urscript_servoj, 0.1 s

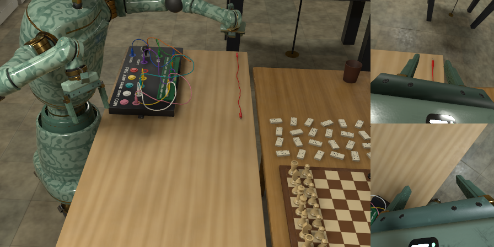R joints 137 82 -90 115 -136 127 -172, 489 -444 992, 32 -13 -94, -38 -92 -1, 110. L joints 114 29 -105 44 107 -134 -20, 673 482 903, -15 73 -66, 98 21 1, 60. Torso joints 156. Base. Camera 1235 -1400 1840, -31 73 -60, 92 40 1
servoj([2.3860, 1.4369, -1.5753, 2.0016, -2.3792, 2.2196, -3.0040]) # right
rq_move(0) # right
servoj([1.9955, 0.5066, -1.8273, 0.7592, 1.8641, -2.3329, -0.3479]) # left
rq_move(115) # left
set_torso([0.156])
set_base([0.000, 0.000, 0.0000])

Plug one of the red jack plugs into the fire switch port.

servoj([2.3859, 1.4369, -1.5756, 2.0006, -2.3793, 2.2192, -3.0046]) # right
servoj([1.8971, 0.5475, -1.8788, 0.8519, 1.5854, -2.1319, -0.4576]) # left
set_base([0.000, 0.000, -0.0001])
